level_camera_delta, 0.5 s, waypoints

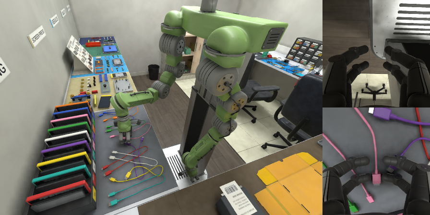R -168 673 534, 4 100 -9, 7 -9 -99, 21, tips 18 -18 131, 18 19 131, -18 18 131, -18 -18 131. L 266 1033 505, 25 96 9, -35 0 94, 30, tips 18 23 147, 18 -23 147, -18 -23 147, -18 23 147. Base. Camera 1495, 3 63 78, 100 -4 0

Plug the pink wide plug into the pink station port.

R500501500500500500484t500506500i500489500m500496500r500502499 L500500500500500500501t500500499i500500500m500500500r500500501 B500500500
